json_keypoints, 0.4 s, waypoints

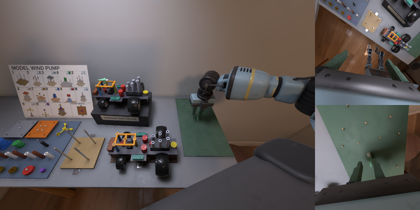R 505 -381 58, 0 1 -100, -33 -94 -1, 30. L 367 225 464, 0 0 -100, 0 -100 0, 110. Base. Head -20 45. Camera 190 -28 535, 67 -24 -71, -34 -94 0
{"right": {"points": [504.8, -381.3, 178.1, 513.0, -357.2, 58.3, 496.6, -404.0, 58.0]}, "left": {"points": [366.6, 224.9, 584.2, 366.7, 159.9, 464.3, 366.6, 289.9, 464.2]}, "base": [0.0, 0.0, 0.000], "head": [-0.348, 0.785]}

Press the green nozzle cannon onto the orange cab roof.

{"right": {"points": [506.9, -388.9, 175.1, 514.6, -365.2, 55.2, 497.7, -411.8, 55.1]}, "left": {"points": [366.7, 224.9, 583.9, 366.8, 159.9, 463.9, 366.7, 289.9, 463.9]}, "base": [0.1, -0.1, 0.000]}
